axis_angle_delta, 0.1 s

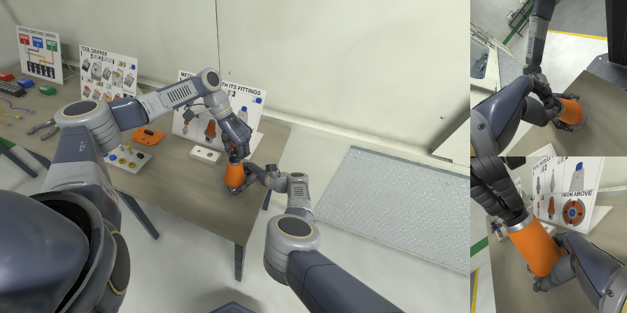R 521 207 64, -43 73 -53, 87 50 -1, 87, tips 16 -6 125, 22 100 124, 6 93 125, -12 91 122, -28 93 108. L 525 206 202, 1 -1 -100, 29 96 -1, 11, tips 22 -32 123, 24 -59 124, 6 -56 123, -10 -43 56, -22 -42 51. Base. Head 23 48. Camera 105 31 700, 62 26 -74, 39 -92 0

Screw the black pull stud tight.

right position: -0.1 0.3 -0.2; rotation: 0.49 -0.82 0.29 0.7; gripper: 7.2; thumb: -0.2 4.1 0.1; index: -0.3 -3.6 0.0; middle: 0.2 -0.7 0.0; ring: 0.0 0.0 0.0; little: 0.0 0.0 0.0
left position: -0.2 0.0 -1.0; rotation: 0.02 0.01 -1.00 19.9; gripper: 0.0; thumb: -0.3 -2.2 -0.8; index: -0.2 1.0 -0.3; middle: -0.1 0.7 -0.3; ring: 0.0 0.1 0.0; little: 0.0 0.0 0.0
base: 0.0 0.0 0.0
